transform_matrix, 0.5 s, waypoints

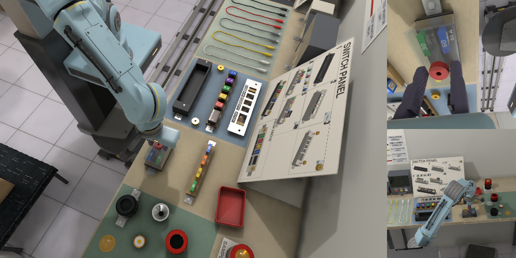R 425 -339 75, 1 -1 -100, -100 -3 -1, 33. Camera 619 -590 715, -14 46 -88, 93 37 4
matrix: 0.025 -1.000 0.006 0.425 -1.000 -0.026 -0.010 -0.339 0.010 -0.006 -1.000 0.075; gripper: 0.033

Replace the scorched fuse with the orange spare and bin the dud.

matrix: -0.863 -0.505 0.000 0.434 -0.505 0.863 -0.009 -0.324 0.004 -0.008 -1.000 0.075
